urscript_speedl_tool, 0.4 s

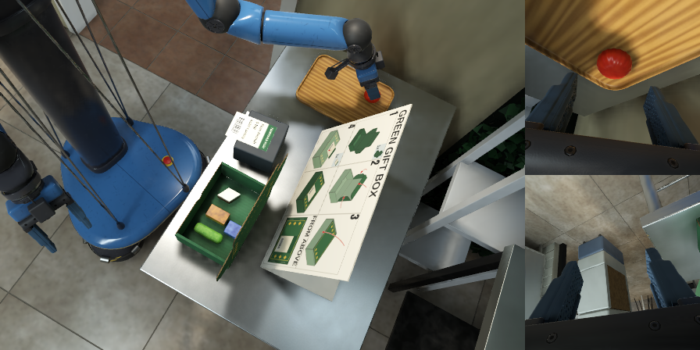R -327 852 191, 37 82 -44, 76 0 65, 70. L 393 915 650, 49 87 5, -10 0 100, 74. Base. Camera 991, 9 93 37, 100 -9 0

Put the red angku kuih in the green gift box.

speedl(in_tool([0.000, 0.000, 0.000, 0.00, 0.00, 0.00]), a=5) # right
rq_move(65) # right
speedl(in_tool([-0.010, 0.001, 0.066, 0.00, 0.00, -0.01]), a=5) # left
rq_move(54) # left
set_base([0.000, 0.000, 0.000])
